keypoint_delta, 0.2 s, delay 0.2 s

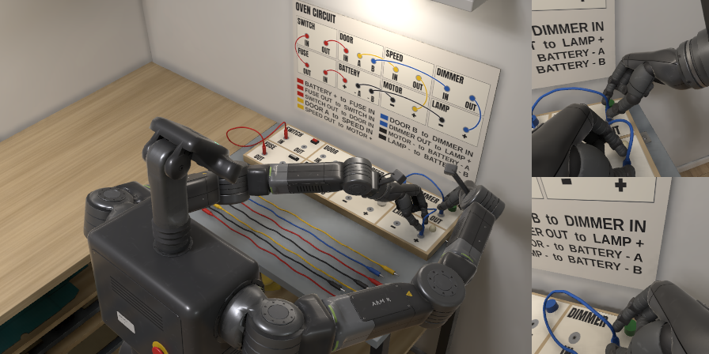R 401 1118 1174, -46 79 41, 67 0 74, 6, tips 15 32 124, 18 61 126, 7 45 63, -10 43 56, -22 41 51. L 329 1119 1108, 43 81 -40, -67 -1 -74, 4, tips 15 -34 125, 15 -60 126, 6 -45 63, -10 -43 56, -22 -42 51. Base. Camera 1186, -3 65 76, 100 5 0

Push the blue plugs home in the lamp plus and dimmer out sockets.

R500499501504500502498500496t500500501i498500500m500498510r500498506l501498505 L500500500497499497503499504t500501500i500500500m500501508r500503507l501503504 B500500500
